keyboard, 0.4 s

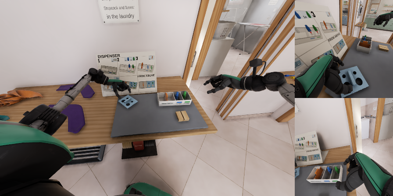R 320 325 436, -75 65 14, 18 0 98, 39, tips 15 10 125, 15 84 126, 6 44 74, -10 40 66, -22 39 59. L -166 422 513, 45 79 -42, -69 1 -72, 46, tips 15 -5 124, 15 -89 126, 6 -44 74, -10 -40 66, -22 -39 60. Base. Head 21 38. Camera 489, -2 67 74, 100 3 0

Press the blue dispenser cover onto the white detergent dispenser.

L> d10 f9 s13 k1 q1 x1
